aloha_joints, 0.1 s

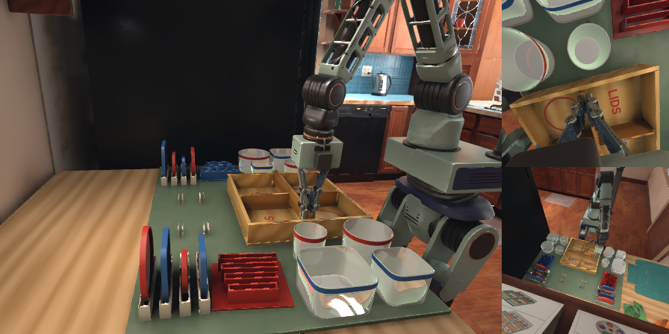R joints -18 32 2 116 -8 33 -64, 438 130 67, 0 -6 -100, 100 1 0, 5. Torso joints 422. Base. Camera 718 786 408, -20 -93 -32, -98 19 4
[-0.318, 0.553, 0.032, 2.029, -0.132, 0.580, -1.123, 0.04, 0.422, 0.000, 0.000, 0.000]

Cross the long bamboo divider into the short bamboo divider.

[-0.320, 0.563, 0.030, 2.028, -0.135, 0.569, -1.119, 0.00, 0.422, 0.000, 0.000, 0.000]
